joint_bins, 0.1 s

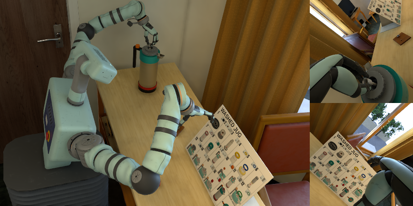R joints 116 91 -51 107 136 -121 87, 491 -286 397, 0 0 -100, 100 0 0, 81, tips 12 -32 89, 18 110 90, 3 110 91. L joints 92 96 -51 78 147 -97 0, 556 423 306, 0 0 -100, -77 64 0, 9, tips 13 -27 104, 20 -49 105, 6 -49 105. Torso joints 136. Base. Camera 14 -1063 1290, 28 69 -67, 95 -31 7

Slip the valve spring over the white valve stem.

128 128 128 128 128 128 128 255 128 128 128 128 128 128 128 128 128 128 128 128 128 128 128 128 0 128 128 128 128 128 128 128 128 128 128 128 128 128
